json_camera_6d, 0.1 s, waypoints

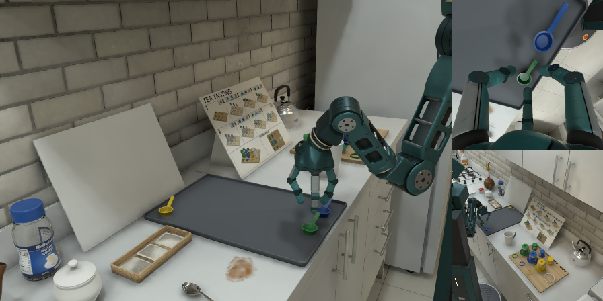R 216 127 1000, 5 94 34, 79 18 -58, 46, tips 0 -31 152, 27 16 153, -27 16 153. Base. Camera 539, -5 -94 -34
{"arm": {"position": [0.216, 0.127, 1.000], "rotation": [0.608, -0.301, 0.735, 0.793, 0.175, -0.584], "gripper": 0.046, "thumb": [0.000, -0.031, 0.152], "index": [0.027, 0.016, 0.153], "middle": [-0.027, 0.016, 0.153]}, "base": [0.000, 0.000, 0.000]}

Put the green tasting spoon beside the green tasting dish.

{"arm": {"position": [0.205, 0.155, 0.973], "rotation": [0.563, -0.301, 0.770, 0.825, 0.152, -0.544], "gripper": 0.046, "thumb": [0.000, -0.031, 0.152], "index": [0.027, 0.015, 0.153], "middle": [-0.027, 0.015, 0.153]}, "base": [0.001, 0.000, 0.000]}
